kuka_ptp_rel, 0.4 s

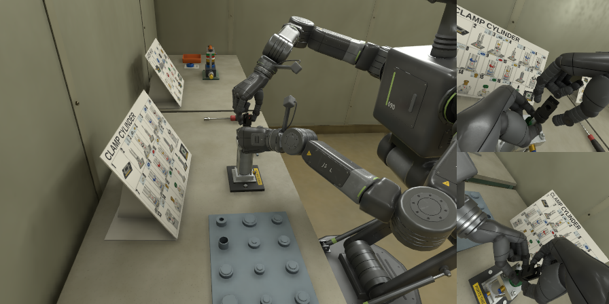R joints 109 30 -98 97 77 -59 45, 543 -35 222, 3 2 -100, 87 49 3, 19, tips 15 23 124, 15 71 125, 6 43 74, -10 40 66, -22 39 59. L joints 66 37 -70 103 49 -28 96, 544 -29 180, 0 -91 -42, -100 0 0, 2, tips 15 -34 124, 16 -58 125, 6 -45 63, -10 -43 56, -22 -42 51. Torso joints 270. Base. Camera 683 778 614, -9 -85 -53, -100 9 2

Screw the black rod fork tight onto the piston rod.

R: PTP_REL {A1 -7.98, A2 -0.91, A3 9.83, A4 -13.60, A5 26.11, A6 -3.18, A7 -57.35}
R: GRIP(19.3)
L: PTP_REL {A1 -0.08, A2 -0.01, A3 -0.03, A4 -0.05, A5 -0.05, A6 0.07, A7 -0.01}
L: GRIP(0.0)
